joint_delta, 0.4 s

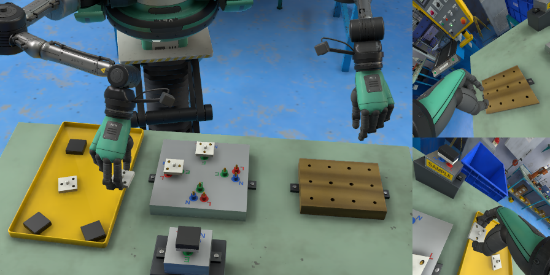R joints 106 38 -98 97 59 -83 85, 595 -148 105, -1 0 -100, 91 -41 0, 41, tips 15 18 124, 24 73 126, 7 73 126, -10 41 60, -22 40 54. L joints 108 71 -90 91 81 -65 20, 587 392 165, -1 1 -100, -100 2 1, 13, tips 15 -27 124, 15 -67 126, 7 -44 74, -10 -40 66, -21 -39 60. Torso joints 229. Base. Camera 1456 -86 997, -73 11 -68, 15 99 0

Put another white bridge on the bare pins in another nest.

R488336512391505506496485t500506499i500496500m500497499r500500500l500500500 L501500501500501499500501t500500500i500500500m500500499r500500500l500500500 B500500500
